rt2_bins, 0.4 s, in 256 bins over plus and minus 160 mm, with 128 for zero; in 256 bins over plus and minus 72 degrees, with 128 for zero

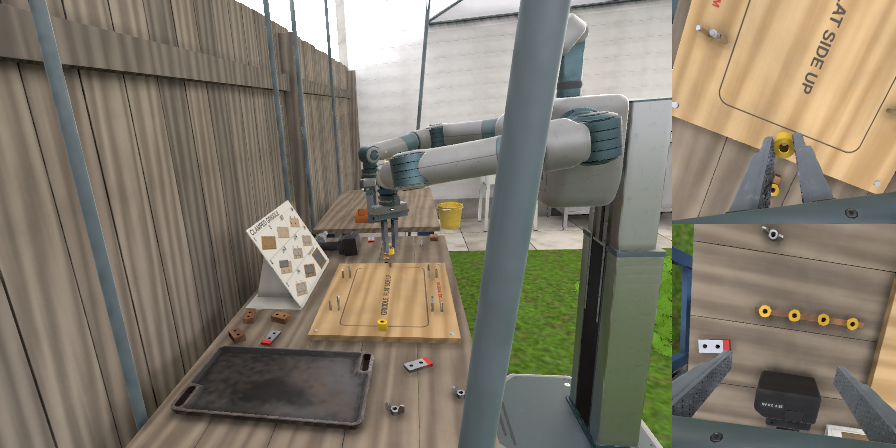R 665 -358 935, 0 0 -100, 0 100 0, 128. L 582 -116 875, -1 0 -100, 86 51 0, 23. Base. Camera 495 1292 1372, 19 -94 -27, -98 -17 -8

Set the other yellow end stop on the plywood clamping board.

0 128 128 128 128 128 128 0 129 126 114 128 128 128 220 128 128 128
